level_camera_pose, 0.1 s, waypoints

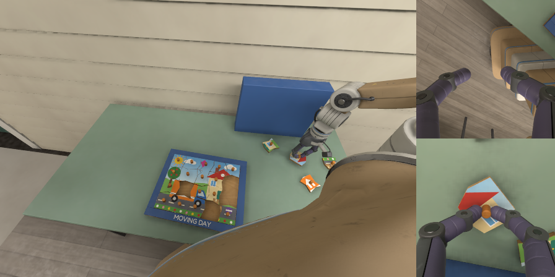R 395 594 377, 0 100 0, -99 0 -12, 7, tips 0 -12 146, 0 13 147. L -403 301 30, 1 100 0, 87 -1 48, 35, tips 0 26 146, 0 -26 146. Base. Head -31 52. Camera 628, 0 78 62, 100 0 0
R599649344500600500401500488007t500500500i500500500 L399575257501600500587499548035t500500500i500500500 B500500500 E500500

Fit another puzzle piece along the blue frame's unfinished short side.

R588640340500600500408500461000t500505498i500492497 L399575257501600500587499548036t500501500 E501500
